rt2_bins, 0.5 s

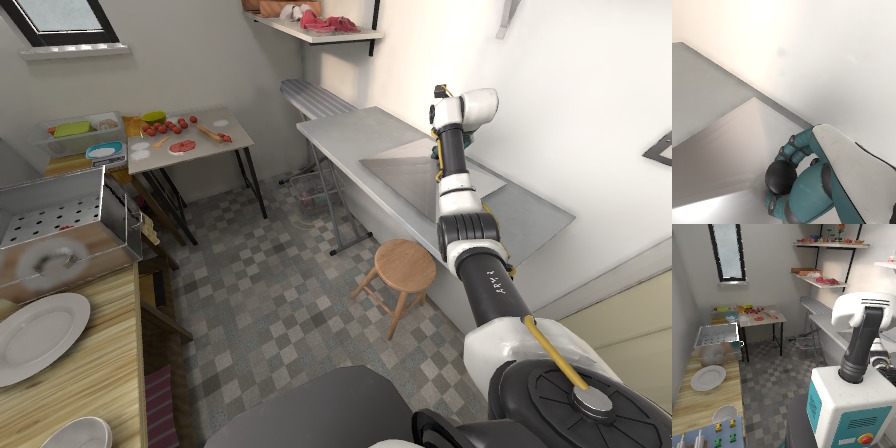R 611 -613 986, 28 12 -95, 39 -92 0, 30, tips 15 18 124, 24 67 126, 7 58 126, -10 40 65, -22 39 59. Base. Head -22 42. Camera 122 -37 1357, 61 -28 -74, -37 -93 4

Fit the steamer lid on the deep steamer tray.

0 128 128 134 128 128 128 224 129 139 127 127 121 126 127 125 126 127 128 124 129 129 125 128 128 128 128 128
